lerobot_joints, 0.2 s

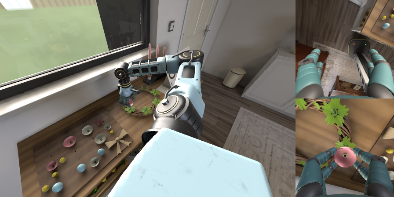R joints 49 96 -59 116 -91 80 110, 366 -433 105, 0 0 -100, -2 100 0, 36, tips 19 -26 131, 19 26 131, -19 29 131, -19 -25 131. L joints 119 81 -92 126 -70 108 -42, 345 306 283, 0 0 -100, 0 -100 0, 112, tips 19 66 131, 19 -66 131, -19 -66 131, -19 66 131. Torso joints 698. Base. Head -67 45. Camera 83 -75 581, 27 -65 -71, -92 -39 0
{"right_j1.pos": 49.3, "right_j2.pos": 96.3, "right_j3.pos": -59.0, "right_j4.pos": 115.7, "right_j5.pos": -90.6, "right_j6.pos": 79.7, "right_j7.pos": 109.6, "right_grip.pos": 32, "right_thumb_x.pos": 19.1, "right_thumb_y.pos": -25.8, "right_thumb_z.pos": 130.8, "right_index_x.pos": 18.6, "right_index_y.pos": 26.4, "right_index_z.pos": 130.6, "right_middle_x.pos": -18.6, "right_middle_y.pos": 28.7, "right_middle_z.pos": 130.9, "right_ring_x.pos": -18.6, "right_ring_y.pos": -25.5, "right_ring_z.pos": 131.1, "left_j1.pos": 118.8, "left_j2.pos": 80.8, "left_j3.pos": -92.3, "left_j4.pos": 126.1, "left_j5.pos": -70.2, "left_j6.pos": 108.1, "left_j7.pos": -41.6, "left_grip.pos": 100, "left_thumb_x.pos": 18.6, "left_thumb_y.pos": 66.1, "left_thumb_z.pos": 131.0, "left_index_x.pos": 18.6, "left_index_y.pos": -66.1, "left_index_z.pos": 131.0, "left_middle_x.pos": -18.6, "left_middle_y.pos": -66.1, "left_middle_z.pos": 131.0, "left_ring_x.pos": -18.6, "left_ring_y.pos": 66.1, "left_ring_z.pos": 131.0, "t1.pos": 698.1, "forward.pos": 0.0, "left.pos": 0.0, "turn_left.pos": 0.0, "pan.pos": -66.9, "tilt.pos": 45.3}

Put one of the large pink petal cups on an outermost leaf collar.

{"right_j1.pos": 48.2, "right_j2.pos": 96.7, "right_j3.pos": -60.2, "right_j4.pos": 116.0, "right_j5.pos": -91.1, "right_j6.pos": 77.6, "right_j7.pos": 109.6, "right_grip.pos": 19, "right_thumb_x.pos": 18.7, "right_thumb_y.pos": -17.5, "right_thumb_z.pos": 128.8, "right_index_x.pos": 19.6, "right_index_y.pos": 13.4, "right_index_z.pos": 127.6, "right_middle_x.pos": -17.6, "right_middle_y.pos": 14.7, "right_middle_z.pos": 126.9, "right_ring_x.pos": -17.6, "right_ring_y.pos": -13.5, "right_ring_z.pos": 128.1, "left_j1.pos": 118.8, "left_j2.pos": 80.7, "left_j3.pos": -92.3, "left_j4.pos": 126.0, "left_j5.pos": -70.3, "left_j6.pos": 108.1, "left_j7.pos": -41.6, "left_grip.pos": 100, "left_thumb_x.pos": 18.6, "left_thumb_y.pos": 66.1, "left_thumb_z.pos": 131.0, "left_index_x.pos": 18.6, "left_index_y.pos": -66.1, "left_index_z.pos": 131.0, "left_middle_x.pos": -18.6, "left_middle_y.pos": -66.1, "left_middle_z.pos": 131.0, "left_ring_x.pos": -18.6, "left_ring_y.pos": 66.1, "left_ring_z.pos": 131.0, "t1.pos": 698.1, "forward.pos": 0.0, "left.pos": 0.0, "turn_left.pos": 0.0, "pan.pos": -66.9, "tilt.pos": 45.2}
